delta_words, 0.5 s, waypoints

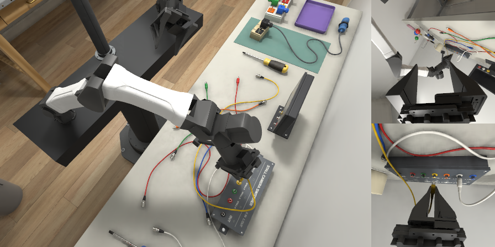R 124 628 157, 49 71 -50, 69 4 73, 10. L -88 529 570, -2 31 -95, 78 60 18, 75. Camera 1511, -4 88 47, 100 4 0

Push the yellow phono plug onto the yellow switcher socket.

R right 1 down 8 cw 1 close 10 L right 0
